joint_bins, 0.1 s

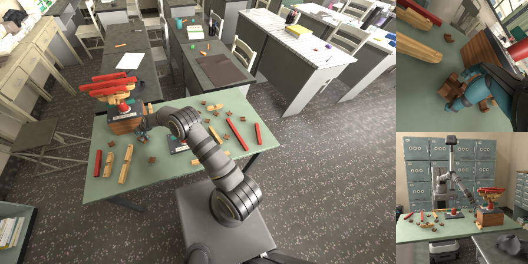R joints -21 62 11 72 19 13 -40, 563 315 42, 0 0 -100, 70 72 0, 72, tips 13 -3 104, 18 82 105, 3 82 105. Torso joints 584. Base. Head -17 55. Camera 9 138 766, 55 -17 -82, -30 -96 0

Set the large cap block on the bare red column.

128 131 129 126 128 127 127 228 128 128 128 128 128 128 128 128 128 128 128 128 128 128 128
